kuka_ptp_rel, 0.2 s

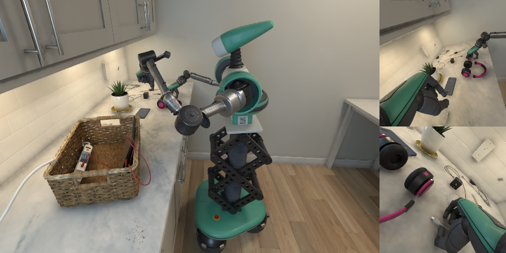R joints -12 53 25 119 55 -68 6, 447 -411 911, 6 0 -100, 100 7 6, 12, tips 18 28 106, 18 66 107, 6 44 74, -10 40 66, -22 39 59. L joints 79 45 -41 103 99 -81 4, 474 85 1166, -11 -27 -96, -58 80 -16, 0, tips 15 -37 124, 16 -57 125, 6 -44 74, -10 -40 66, -21 -39 60. Torso joints 259. Base. Camera 211 1142 1494, 5 -88 -47, -100 -6 1

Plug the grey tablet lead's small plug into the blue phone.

R: PTP_REL {A1 0.16, A2 -0.12, A3 -0.70, A4 -0.64, A5 -0.25, A6 0.63, A7 -0.24}
R: GRIP(12.2)
L: PTP_REL {A1 0.14, A2 -0.31, A3 -0.20, A4 -0.38, A5 -0.16, A6 -0.04, A7 -0.07}
L: GRIP(0.5)
